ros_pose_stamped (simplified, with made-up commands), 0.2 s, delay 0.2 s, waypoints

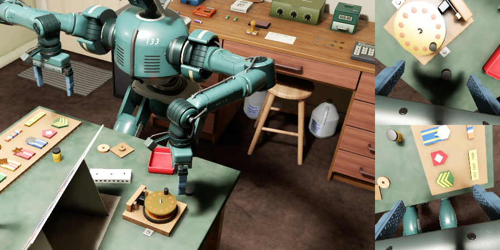R 389 -147 961, 0 0 -100, 0 -100 0, 110. L 505 357 884, 1 -1 -100, -82 -57 0, 103. Base. Camera 1350 741 1707, -75 -33 -57, -43 90 5
right_pose: {position: {x: 0.3894, y: -0.1473, z: 0.9608}, orientation: {x: 1.000, y: 0.000, z: 0.000, w: 0.000}}
right_gripper: {position: 0.1100}
left_pose: {position: {x: 0.5050, y: 0.3565, z: 0.8836}, orientation: {x: 0.887, y: -0.461, z: 0.004, w: 0.003}}
left_gripper: {position: 0.1025}
base: {forward: 0.0000, left: 0.0000, turn_left: 0.000}

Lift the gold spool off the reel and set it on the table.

right_pose: {position: {x: 0.3897, y: -0.1473, z: 0.9609}, orientation: {x: 1.000, y: 0.000, z: 0.000, w: 0.000}}
left_pose: {position: {x: 0.5693, y: 0.3389, z: 0.8538}, orientation: {x: 0.868, y: -0.497, z: 0.004, w: 0.001}}
base: {forward: -0.0002, left: 0.0000, turn_left: 0.000}
